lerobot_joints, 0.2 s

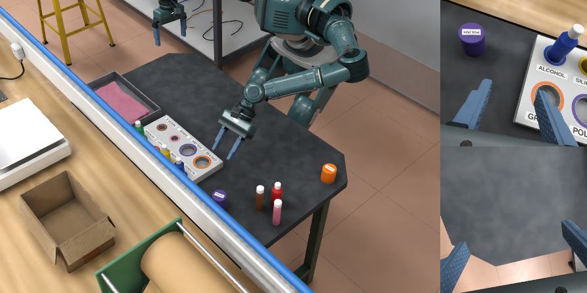R joints 115 60 -105 117 -77 84 -35, 411 -235 165, 8 9 -99, 100 0 8, 110. L joints 104 53 -118 98 -128 49 71, 617 307 98, 70 8 -71, 11 -99 0, 52. Torso joints 321. Base. Camera 1327 1141 1212, -45 -54 -71, -76 65 -1
{"right_j1.pos": 114.6, "right_j2.pos": 60.3, "right_j3.pos": -104.6, "right_j4.pos": 116.9, "right_j5.pos": -77.0, "right_j6.pos": 84.0, "right_j7.pos": -35.1, "right_grip.pos": 100, "left_j1.pos": 103.7, "left_j2.pos": 53.5, "left_j3.pos": -117.6, "left_j4.pos": 98.2, "left_j5.pos": -128.1, "left_j6.pos": 48.7, "left_j7.pos": 71.4, "left_grip.pos": 47, "t1.pos": 320.7, "forward.pos": 0.0, "left.pos": 0.0, "turn_left.pos": 0.0}

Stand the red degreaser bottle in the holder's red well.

{"right_j1.pos": 114.7, "right_j2.pos": 60.3, "right_j3.pos": -104.6, "right_j4.pos": 117.0, "right_j5.pos": -77.1, "right_j6.pos": 84.0, "right_j7.pos": -35.1, "right_grip.pos": 100, "left_j1.pos": 104.7, "left_j2.pos": 61.0, "left_j3.pos": -117.9, "left_j4.pos": 103.3, "left_j5.pos": -129.5, "left_j6.pos": 49.4, "left_j7.pos": 69.8, "left_grip.pos": 47, "t1.pos": 320.8, "forward.pos": 0.0, "left.pos": -0.3, "turn_left.pos": 0.0}
